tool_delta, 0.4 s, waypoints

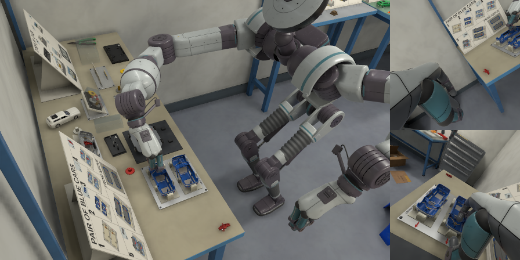R -105 953 784, 5 100 3, 45 1 -89, 26, tips 24 26 133, 25 91 135, 9 54 93. L 356 824 479, -1 100 0, 90 1 44, 20, tips 22 -30 153, 22 -86 155, 9 -54 93. Base. Camera 998, 4 70 71, 100 -5 0

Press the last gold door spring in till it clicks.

R500500504500500500501t500501501i500500500m500500500 L500500500500500500501t500500501i500501500m500500500 B500500500
